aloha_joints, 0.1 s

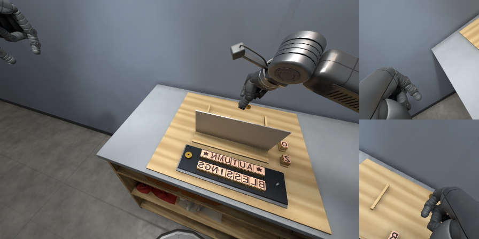R joints 97 44 -76 112 64 -90 85, 503 -142 1078, 4 20 -98, 97 -26 -1, 23, tips 16 21 107, 17 73 107, 6 44 74, -10 40 66, -22 39 59. L joints 151 75 -104 98 102 -94 16, 389 401 1255, 0 0 -100, -98 18 0, 26, tips 15 -19 124, 15 -75 125, 6 -44 75, -10 -40 66, -22 -39 60. Torso joints 286. Base. Head 7 42. Camera 97 12 1379, 70 9 -71, 12 -99 0
[2.642, 1.303, -1.814, 1.716, 1.786, -1.641, 0.273, 0.27, 0.015, -0.019, 0.124, 0.015, -0.075, 0.125, 0.006, -0.044, 0.075, -0.010, -0.040, 0.066, -0.022, -0.039, 0.060, 1.686, 0.767, -1.319, 1.963, 1.119, -1.567, 1.476, 0.23, 0.016, 0.021, 0.107, 0.017, 0.073, 0.107, 0.006, 0.044, 0.074, -0.010, 0.040, 0.066, -0.022, 0.039, 0.059, 0.286, 0.000, 0.000, 0.000, 0.120, 0.739]

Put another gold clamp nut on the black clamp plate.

[2.642, 1.303, -1.814, 1.716, 1.786, -1.641, 0.273, 0.27, 0.015, -0.019, 0.124, 0.015, -0.075, 0.125, 0.006, -0.044, 0.075, -0.010, -0.040, 0.066, -0.021, -0.039, 0.059, 1.607, 0.767, -1.332, 1.834, 1.039, -1.437, 1.415, 0.24, 0.016, 0.021, 0.107, 0.017, 0.073, 0.107, 0.006, 0.044, 0.074, -0.010, 0.041, 0.065, -0.021, 0.039, 0.059, 0.286, 0.000, 0.000, 0.000, 0.120, 0.739]
